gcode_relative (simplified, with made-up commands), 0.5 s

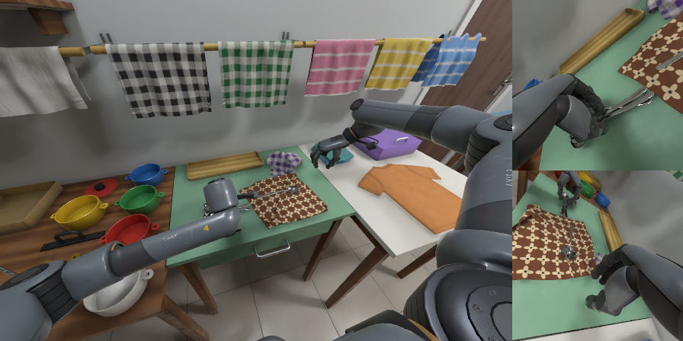R 585 -452 879, 2 6 -100, 48 87 7, 30, tips 16 24 124, 26 70 125, 6 70 124, -13 40 67. L 537 -36 810, 1 0 -100, -100 -8 -1, 18, tips 17 -29 124, 25 -63 124, 6 -65 124, -13 -40 67. Base. Head -17 40. Camera 130 -25 1319, 73 -23 -64, -30 -95 0

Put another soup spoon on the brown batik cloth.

T1 G91 G1 X0.0 Y0.0 Z0.0 A0.0 B0.0 C0.0 S29.8
T2 G91 G1 X0.0 Y0.0 Z0.0 A0.0 B0.0 C0.0 S4.8
T2 M100 (thumb) 0.2 -7.2 -0.3
T2 M100 (index) -0.2 8.9 -0.8
T2 M100 (middle) 0.0 8.3 0.0
